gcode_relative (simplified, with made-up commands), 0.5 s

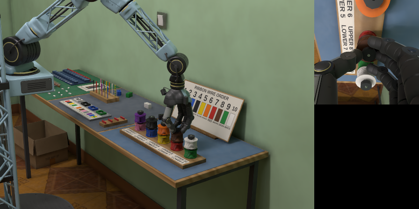R 574 -542 119, 1 0 -100, 99 13 1, 23, tips 0 -20 175, 30 10 175, 0 26 179, -30 11 175. Base. Camera -384 -2140 821, 45 84 -31, 88 -47 1

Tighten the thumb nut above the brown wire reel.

G91 G1 X-0.7 Y3.4 Z0.3 A0.4 B-0.3 C-54.0 S8.5
M100 (thumb) 0.0 -5.7 2.6
M100 (index) 0.0 3.4 0.7
M100 (middle) 0.0 2.6 1.1
M100 (ring) 0.0 2.9 0.7
